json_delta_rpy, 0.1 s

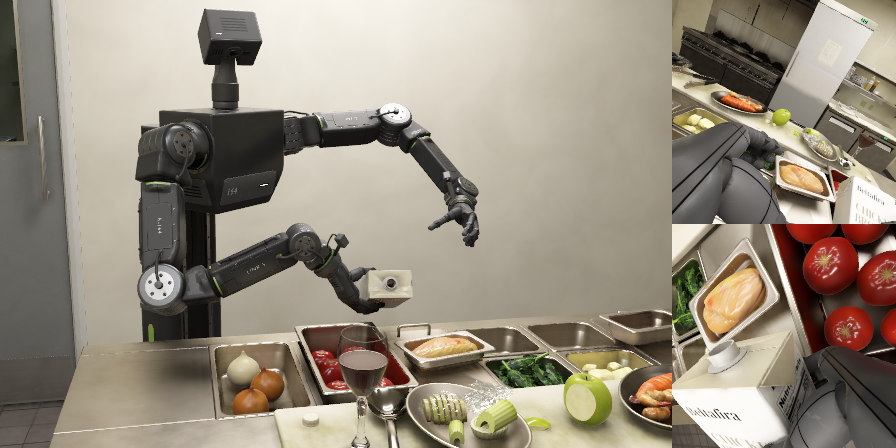R 494 -19 115, 43 89 -16, 27 -29 -92, 54, tips 12 6 104, 18 72 105, 4 73 106, -11 73 102, -24 66 91. L 555 203 209, -24 -90 -37, -97 26 0, 81, tips 12 11 103, 17 -89 104, 3 -90 105, -11 -90 102, -24 -88 86. Camera 1177 -1268 572, -52 82 -22, 84 54 2

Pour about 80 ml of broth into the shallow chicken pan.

{"right": {"position": {"x": 14.1, "y": 3.2, "z": 2.5}, "rotation": {"roll": 0.0, "pitch": 0.8, "yaw": 0.4}, "grip": 0.48}}
